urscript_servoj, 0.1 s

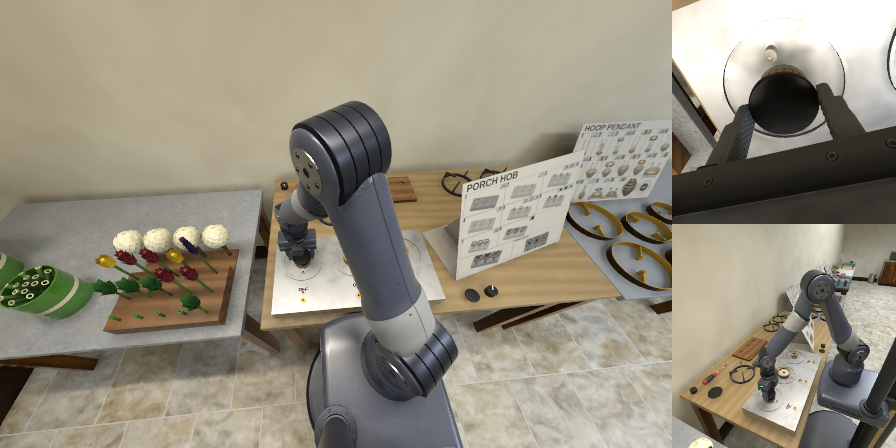R joints -35 41 101 1 39 34, 384 232 107, -1 0 -100, 0 -100 0, 62. Torso joints 581. Base. Camera 14 148 778, 59 -5 -81, -9 -100 0
servoj([-0.6158, 0.7071, 1.7645, 0.0155, 0.6765, 0.6000])
rq_move(111)
set_torso([0.581])
set_base([0.000, 0.000, 0.0000])

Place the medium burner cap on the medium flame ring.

servoj([-0.6167, 0.7257, 1.7659, 0.0157, 0.6574, 0.5994])
rq_move(133)
